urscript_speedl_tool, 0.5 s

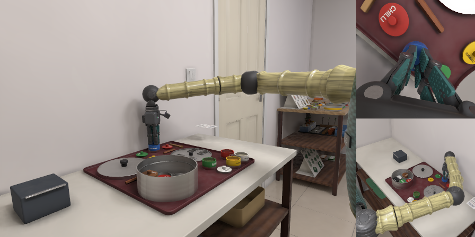R -131 302 1126, 0 100 1, -22 1 -98, 9. Base. Camera 361, -1 17 99, 100 4 0

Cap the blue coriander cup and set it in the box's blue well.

speedl(in_tool([0.033, 0.049, -0.092, 0.00, 0.00, 0.21]), a=5)
rq_move(255)
set_base([0.000, 0.000, 0.002])
